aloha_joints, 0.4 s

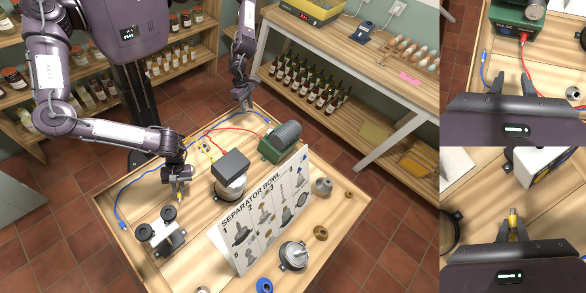R joints 62 29 -93 80 -63 -45 -14, 544 -170 39, 36 -23 -90, -53 -85 0, 16. L joints 56 74 -82 120 -52 -40 -52, 448 299 132, 44 9 -90, 11 -99 -4, 36. Torso joints 868. Base. Camera 851 -305 867, -37 41 -83, 67 74 7
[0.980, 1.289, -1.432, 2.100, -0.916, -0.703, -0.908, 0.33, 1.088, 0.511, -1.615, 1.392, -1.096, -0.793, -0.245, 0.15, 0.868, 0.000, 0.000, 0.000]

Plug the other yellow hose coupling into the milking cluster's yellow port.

[0.981, 1.289, -1.431, 2.101, -0.917, -0.704, -0.906, 0.33, 1.166, 0.776, -1.688, 1.673, -0.986, -0.725, -0.497, 0.00, 0.868, 0.000, 0.000, 0.000]
